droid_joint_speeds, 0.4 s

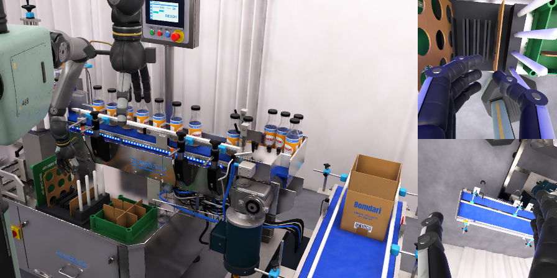R joints -30 147 61 109 -84 48 65, 445 -190 840, 0 1 -100, 0 100 1, 126, tips 0 -75 145, 23 74 147, 0 74 147, -23 74 147. L joints -8 82 -107 91 29 -16 -116, -45 590 224, 7 14 -99, 92 -40 0, 14, tips 0 17 144, 23 -15 146, 0 -16 147, -23 -15 147. Torso joints 922. Base. Camera 660 -1035 1146, -4 91 -40, 100 6 4

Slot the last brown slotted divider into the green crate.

[0.00, -0.01, 0.00, 0.01, 0.00, -0.01, 0.00, 0.00, 0.000, 0.000, 0.000, 0.000, 0.000, 0.000, 0.000, 0.000, 0.000, 0.000, 0.000, 0.000, 0.14, -0.47, -0.02, -0.81, -0.13, 0.33, 0.29, 0.88, 0.000, 0.001, 0.003, 0.000, 0.000, 0.000, 0.000, 0.000, 0.000, 0.000, 0.000, 0.000, 0.002, 0.000, 0.000, 0.000]
